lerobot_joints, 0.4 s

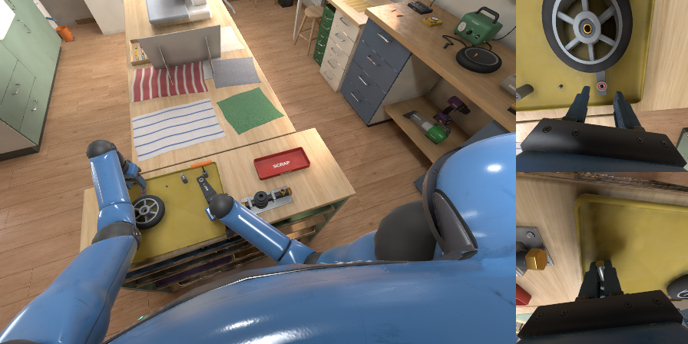R joints -39 0 99 -9 -78 22, 438 29 36, 37 10 -92, -28 96 0, 13. L joints 10 34 59 0 -93 -26, 625 316 71, 0 0 -100, 27 96 0, 44. Torso joints 830. Base. Camera 94 -21 840, 49 -16 -86, -31 -95 0
{"right_j1.pos": -38.6, "right_j2.pos": -0.4, "right_j3.pos": 99.2, "right_j4.pos": -8.6, "right_j5.pos": -78.2, "right_j6.pos": 22.4, "right_grip.pos": 14, "left_j1.pos": 10.4, "left_j2.pos": 34.3, "left_j3.pos": 58.8, "left_j4.pos": 0.0, "left_j5.pos": -92.9, "left_j6.pos": -25.9, "left_grip.pos": 47, "t1.pos": 829.6, "forward.pos": 0.0, "left.pos": 0.0, "turn_left.pos": 0.0}

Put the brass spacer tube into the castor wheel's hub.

{"right_j1.pos": -38.4, "right_j2.pos": -0.4, "right_j3.pos": 99.8, "right_j4.pos": -7.9, "right_j5.pos": -78.5, "right_j6.pos": 20.5, "right_grip.pos": 0, "left_j1.pos": 10.5, "left_j2.pos": 34.3, "left_j3.pos": 58.1, "left_j4.pos": 0.0, "left_j5.pos": -92.2, "left_j6.pos": -25.9, "left_grip.pos": 47, "t1.pos": 829.5, "forward.pos": 0.1, "left.pos": -0.1, "turn_left.pos": 0.0}
